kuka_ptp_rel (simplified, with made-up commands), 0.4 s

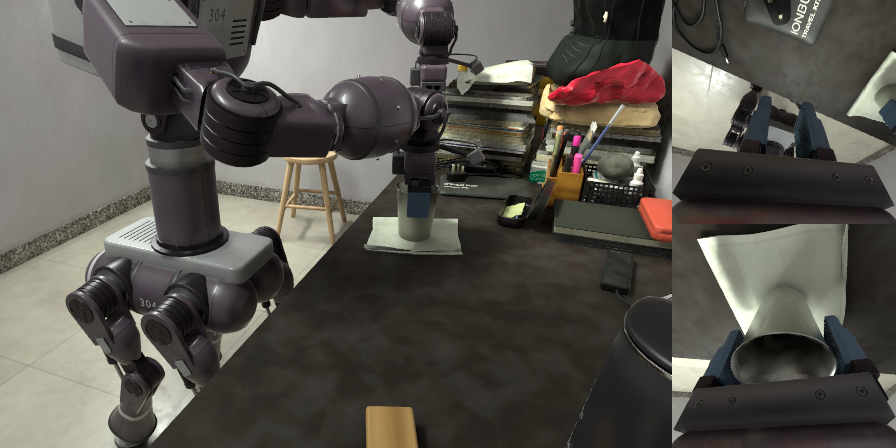R joints 70 39 -61 92 65 -87 47, 633 -81 822, 0 1 -100, 29 -96 -1, 79. L joints 87 66 -77 112 86 -79 -96, 590 192 937, 1 0 -100, 30 -95 0, 28. Torso joints 188. Camera 823 -959 1172, -34 85 -41, 93 37 0

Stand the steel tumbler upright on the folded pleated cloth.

R: PTP_REL {A1 0.12, A2 -0.11, A3 0.08, A4 -0.11, A5 0.25, A6 -0.32, A7 0.33}
R: GRIP(93.7)
L: PTP_REL {A1 0.05, A2 0.05, A3 0.03, A4 0.09, A5 0.01, A6 -0.03, A7 0.06}
